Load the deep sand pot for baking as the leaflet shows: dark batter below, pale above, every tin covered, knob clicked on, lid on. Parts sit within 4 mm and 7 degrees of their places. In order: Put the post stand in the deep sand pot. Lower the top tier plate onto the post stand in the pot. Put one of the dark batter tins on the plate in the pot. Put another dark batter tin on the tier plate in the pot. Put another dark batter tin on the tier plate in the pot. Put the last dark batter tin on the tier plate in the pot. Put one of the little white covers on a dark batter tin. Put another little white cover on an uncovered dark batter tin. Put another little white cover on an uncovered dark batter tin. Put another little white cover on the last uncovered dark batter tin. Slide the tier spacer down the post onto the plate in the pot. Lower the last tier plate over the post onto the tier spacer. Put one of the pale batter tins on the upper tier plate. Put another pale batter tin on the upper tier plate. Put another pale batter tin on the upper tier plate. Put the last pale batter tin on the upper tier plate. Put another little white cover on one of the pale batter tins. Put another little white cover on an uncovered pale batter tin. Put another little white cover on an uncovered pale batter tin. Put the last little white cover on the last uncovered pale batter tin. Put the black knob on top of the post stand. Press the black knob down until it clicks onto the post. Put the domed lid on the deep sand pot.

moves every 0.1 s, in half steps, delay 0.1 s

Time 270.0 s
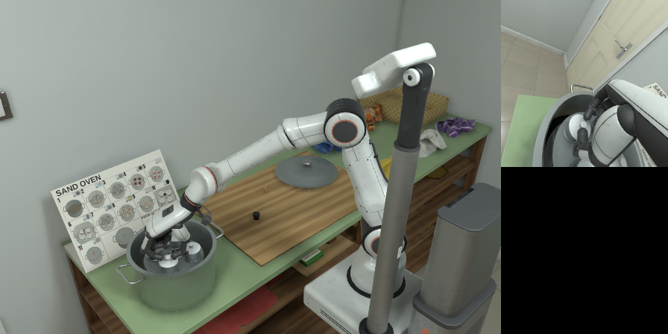C531 R431738516497600499401497486008t524545655i525588657m509561602r486558589l469557580e555626512

Rm500501503r500500503l501500502
Rr500500503l501500502
Rr500500503l500500502
Rl500499502
hold
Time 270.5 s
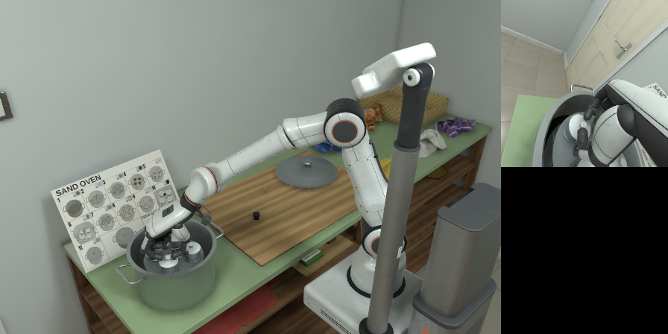C531 R431738516497600499401497486008t524545655i525588657m509562605r486557593l469556584e555626512

R504498502l501499501
hold
R504498500
hold
hold
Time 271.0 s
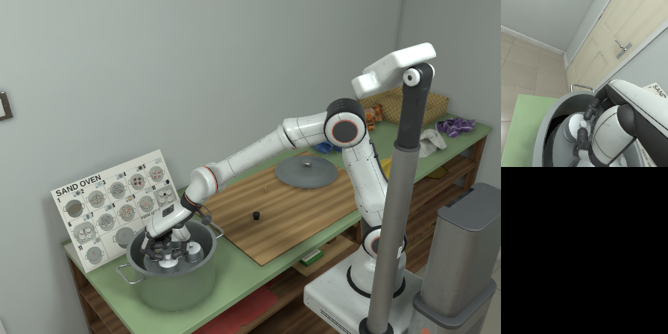C531 R431738516497600499401497486008t524545655i525588657m509562605r486557594l470556585e556625512

R505472503
R511448508
R540448530
R573472555t500497500i500502500
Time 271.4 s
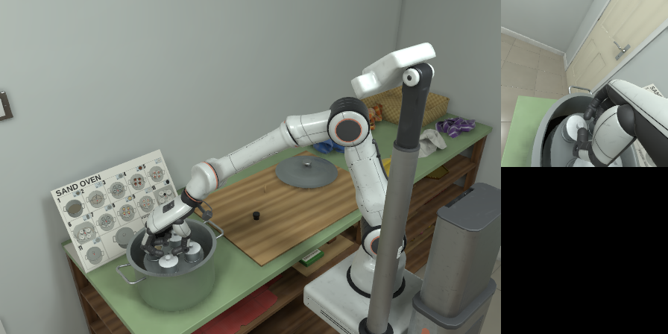C531 R435731518496600499401496486008t525545655i525588657m509562605r486557594l470556585e562623511

R589488567500502500500i500503500
R592496569
R591502568
R591502571500502496500
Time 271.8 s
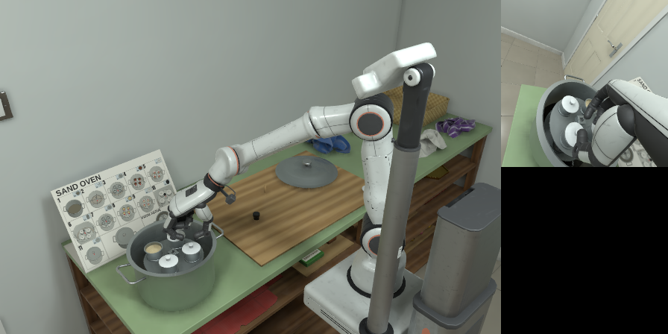C531 R451729531495600499401495487013t524543655i525591657m509562605r486557594l470556585e576620511

R591504568
R594506570
R593510572
R591512571500502496500
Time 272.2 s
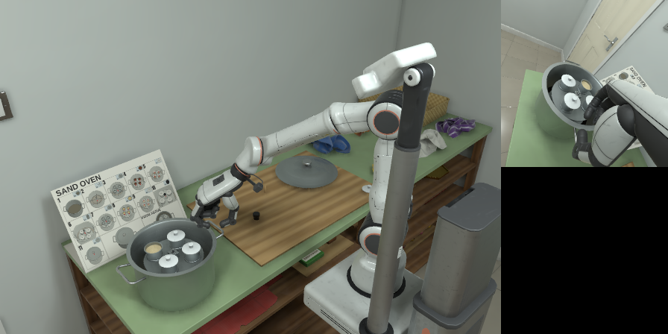C531 R470730546495600499401495488013t524542655i525591657m509562605r486557594l470556585e585619508

R591514568
R592516569501502494500
R592518569
R591520571502502496500
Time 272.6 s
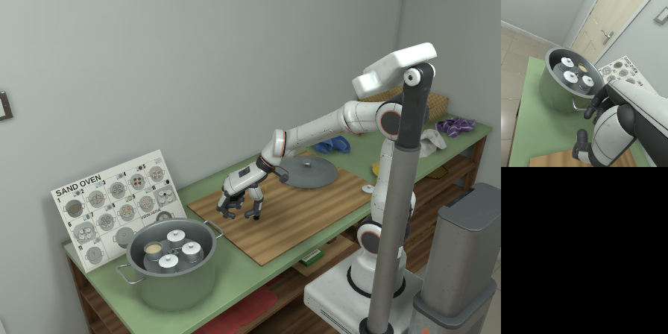C531 R490732561496600499401496489013t524542655i525591657m509562605r486557594l470556585e588619505

R590522570502502496500
R589522567501502494500
R587522567
R589524567500502496500
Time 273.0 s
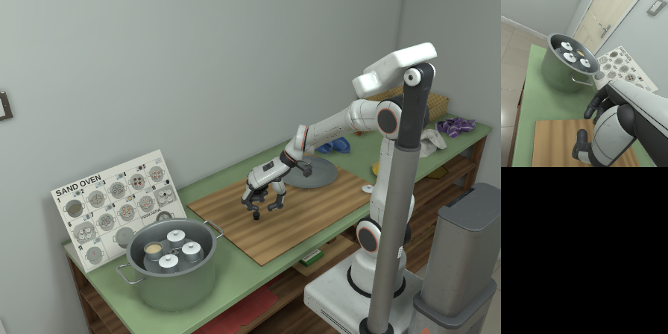C531 R509737575496600500401496491013t524542655i525591657m509562605r486557594l470556585e587619508

R590524570
R588522569500502496500
R590522570
R589522567501502494500
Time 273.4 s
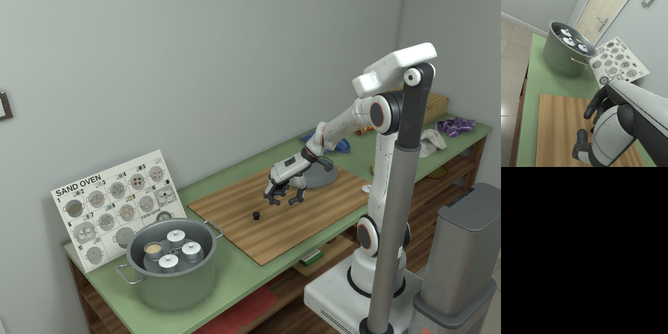C531 R528741590496600499400496492013t524542655i525591657m509562605r486557594l470556585e585620517

R589522567
R591522568500502496500
R588522569
R588522569502502496500
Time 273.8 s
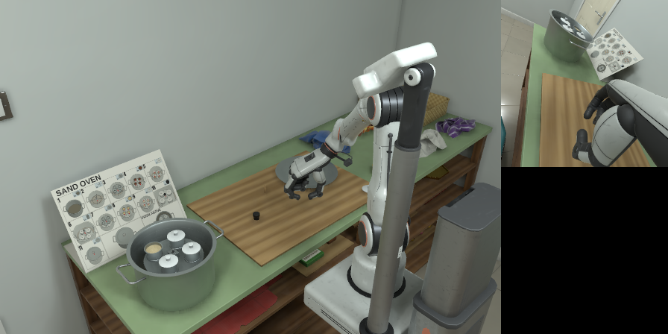C531 R549746607497600499400497493013t524542655i525591657m509562605r486557594l470556585e587623530

R587522567502504496500
R591522568
R591522568
R589522567500502496500
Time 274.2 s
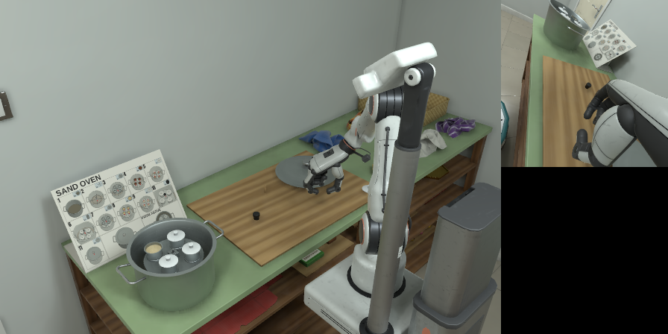C531 R566750619498600500400498495013t524542655i525591657m509562605r486557594l470556585e592628544

R588522569
R588522569502502496500
R589522567
R589520567501502498500
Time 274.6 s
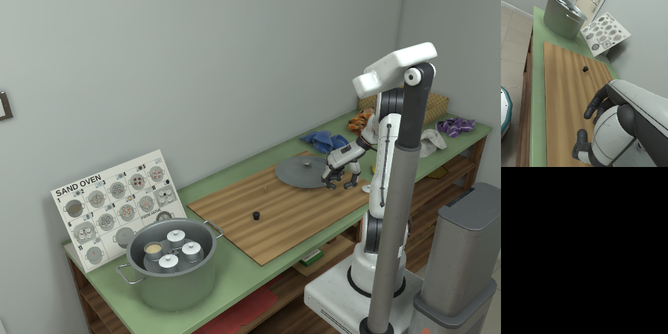C531 R585755634499600500400499496013t524542655i525591657m509562605r486557594l470556585e600637557

R589520567
R587522567502502496500
R587522567
R582520564
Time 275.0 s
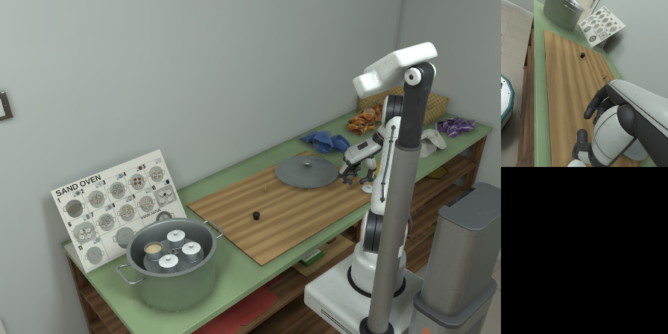C531 R607760650499600499400499498013t524542655i525591657m509562605r486557594l470556585e610650569

R566516551501502498500
R545510535
R523504517504502497500
hold
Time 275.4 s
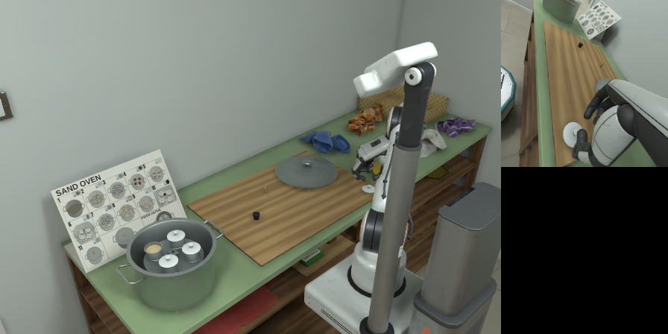C531 R617763658499600499400499498013t524542655i525591657m509562605r486557594l470556585e616660575

hold
R498498499
R500500500
R499512497
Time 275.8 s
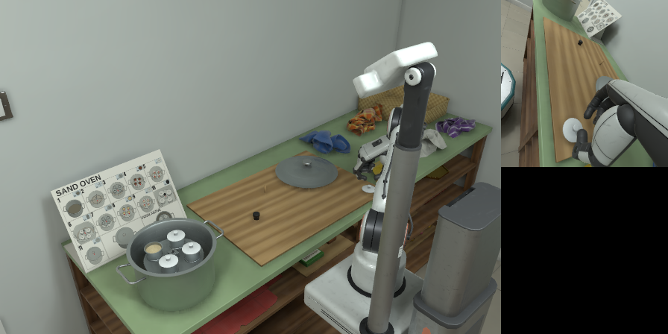C531 R617763659500600500400500499013t524542655i525591657m509562605r486557594l470556585e615659575

R496526495501498498500
R496538495
R499538497
R502532496
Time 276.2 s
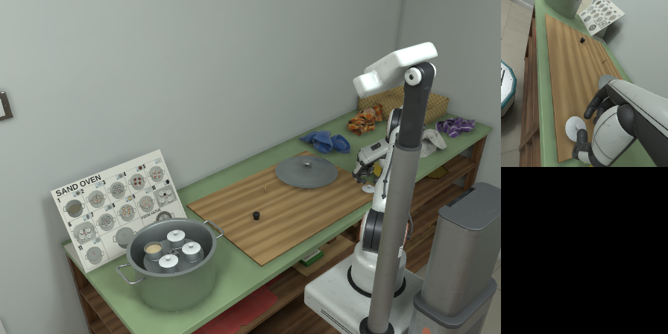C531 R617769658500600500400500498013t524542655i525591657m509562605r486557594l470556585e616662577

R501518498
hold
R499502497
Rt500505499i500498500
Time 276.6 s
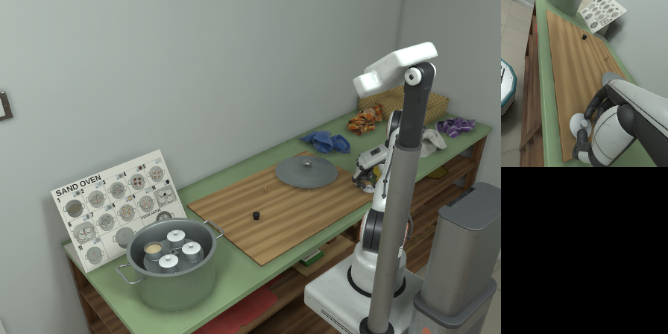C531 R617773658500600500400500498013t524542655i525591656m509562605r486557594l470556585e616663577

Rt500507500i500496501
Rt500506500
Ri500496501
Rt500497499i500495500
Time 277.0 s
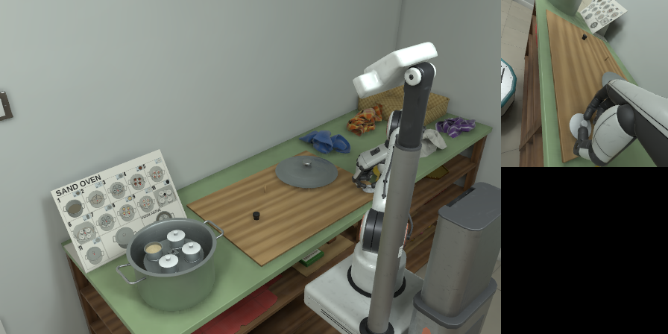C531 R617773658500600500400500498005t524548655i525587656m509562605r486557594l470556585e616663577

hold
Rt500497500i500496501
Ri500496501
Rt500501500i500501500
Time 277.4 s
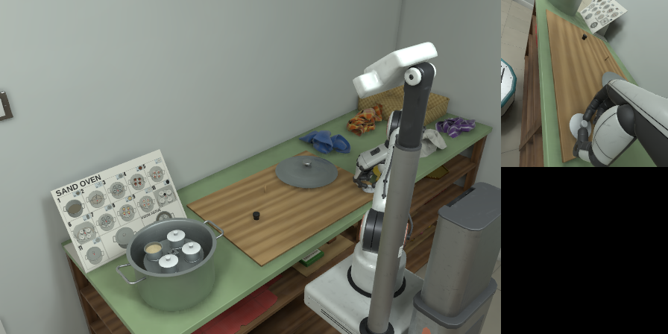C531 R617773658500600500400500498005t524545655i526582656m509562605r486557594l470556585e616663577

Rt500504499i500500499m500500499r500500499l500500499
Rt500505498i500498499m500500495r500500496l501500496
hold
Rt500504499i500497500m500500495r500500496l501501496
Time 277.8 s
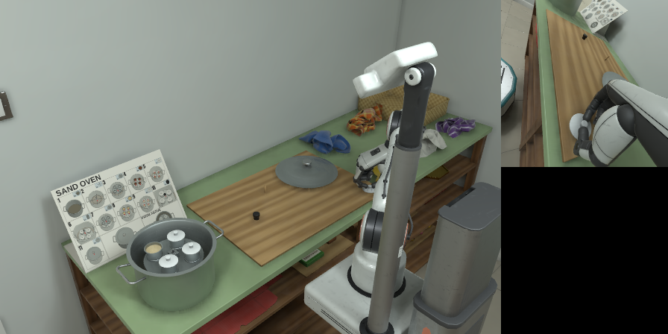C531 R617773658500600500400500498002t524548654i526581655m509562600r486557590l470556581e616663577

Rt501504499m500500496r500500496l501501496
Rm500500496r500500496
Rt501504499i501497499m500500496r500501496l500501497
Rm500500496r500501496l500501497
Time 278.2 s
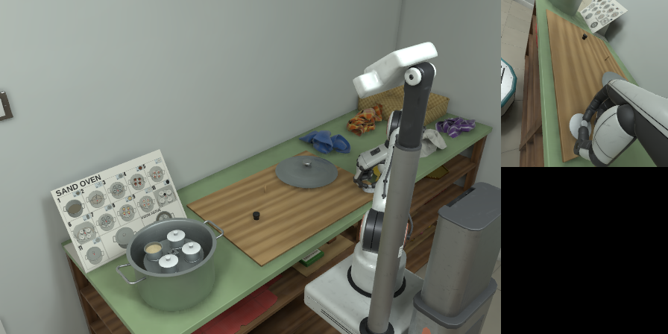C531 R617773658500600500400500498002t524549654i526581655m509562595r486557585l470557576e616663577

R499496497m500500496r500501496l500501497
R497476496m500500496r499501496l500501497
R492450494i500497499m500501497
R470432480t500503499m500501499r499502499
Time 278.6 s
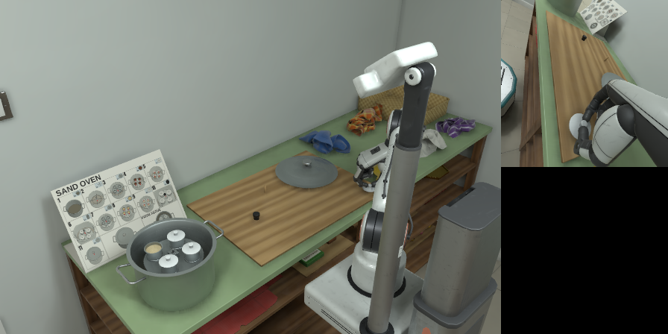C531 R616768658500600501400500498002t524549654i526582656m509563591r486558581l469559573e615660576

R445430462t500502499i500498499m500500502r500502501l500500501
R425444449m500500503r500501502l501499502
R415462443m500500503r500500502l501499503
R409474441i500497499l501500501
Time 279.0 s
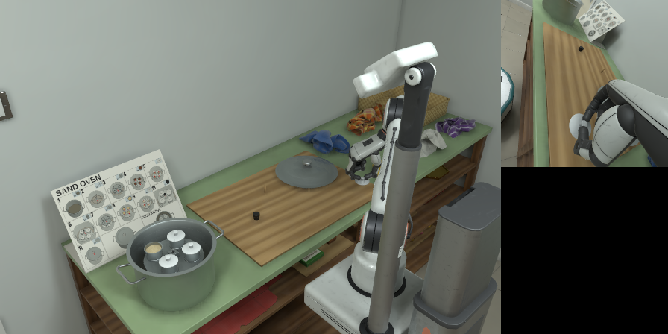C531 R602757649501600501400501498002t524549654i526582656m509563593r486559583l470558575e607645565

R409478441t501503499m500500499
R408478440499502502500t501504499i501496499r500501498l500501499
R409478441m500501497r500501497l500501498
R409480441t500505498i501495498l500501498
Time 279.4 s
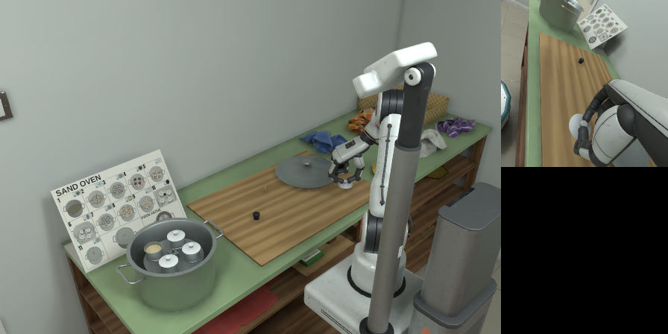C531 R582752636501600501400501499002t525549655i526581656m509563592r486560582l469559574e597634554

R408480440m500501498r500501498
R409480441l500500499
R410478439
R410478439
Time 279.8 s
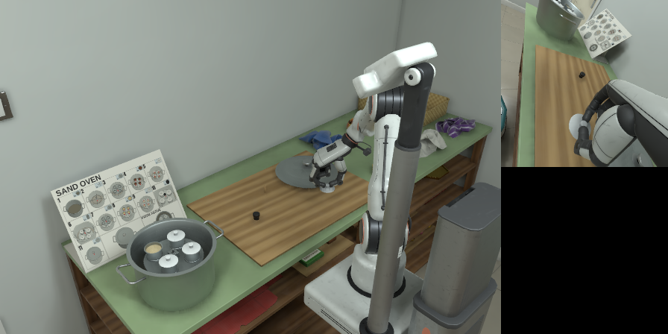C531 R562748624502600501400502499002t524549655i526581656m509564590r486561580l469559573e590627542

R411480441
R409480441498502504500
R411480441
R409478441
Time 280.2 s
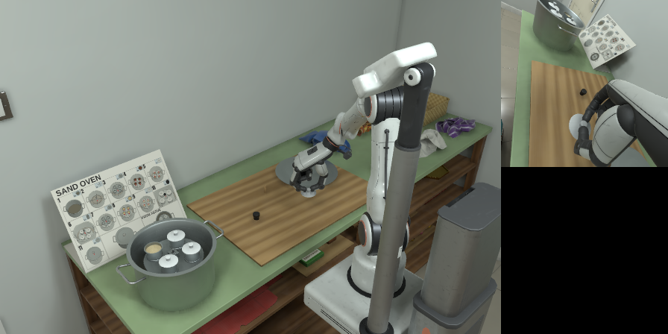C531 R540744609501600500400501500002t524549655i526581656m509564590r486561580l469559573e585623530

R408478442
R408480442
R410480443
R411478441501502503500
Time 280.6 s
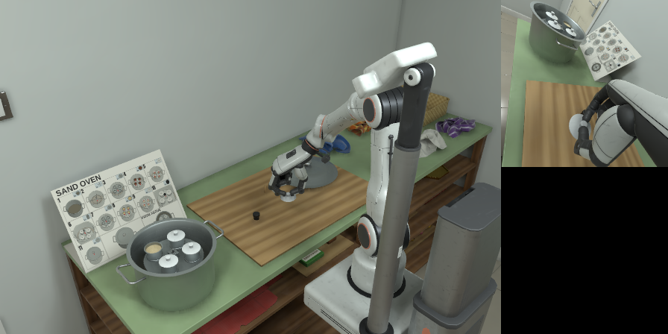C531 R522740598502600500400502500002t524549655i526581656m509564590r486561580l469559573e583621520

R413478442
R411480441
R410478443
R408478442
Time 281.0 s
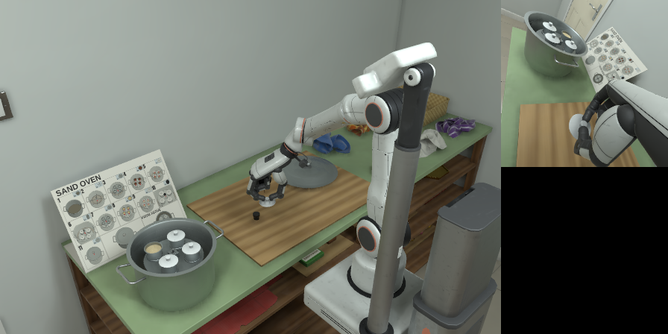C531 R503736586502600500400502501002t524549655i526581656m509564590r486561580l469559573e583620514

R410478443
R408478442500502504500
R408480442
R410482443
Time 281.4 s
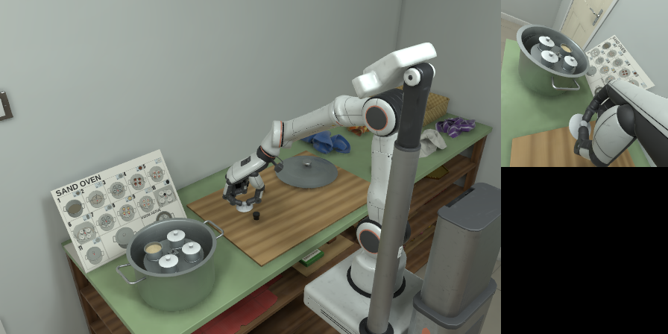C531 R483732573502600500400502502002t524549655i526581656m509564590r486561580l469559573e581620513

R409484445
R407486444
R408488442
R408490442
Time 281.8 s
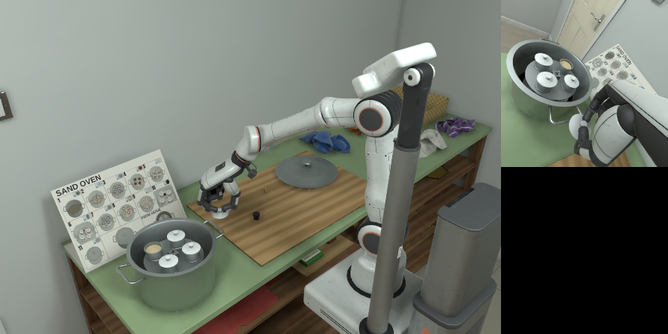C531 R463730561502600500400502502002t524549655i526581656m509564590r486561580l469559573e574621515

R407492441
R408494442500502504500
R408496442
R407498441
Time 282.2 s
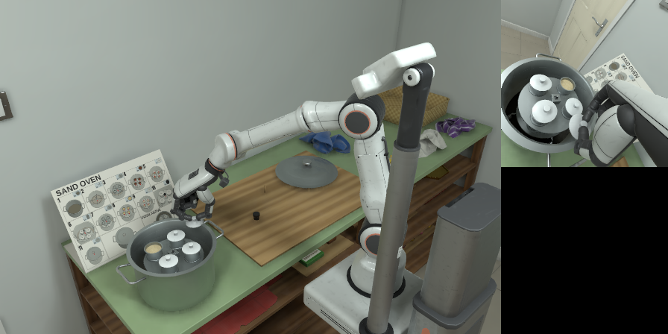C531 R443729548502600500400502503002t524549655i526581656m509564590r486561580l469559572e563623516

R408498442
R410498443
R414498448
R432498457
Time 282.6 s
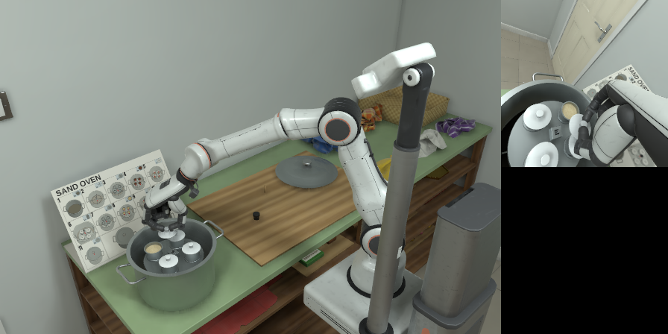C531 R421730535502600500400502503002t524549655i526581656m509564590r486561580l469559573e550628516

R451498469t502504499m500500499r499501499
R476498485
hold
R501498503
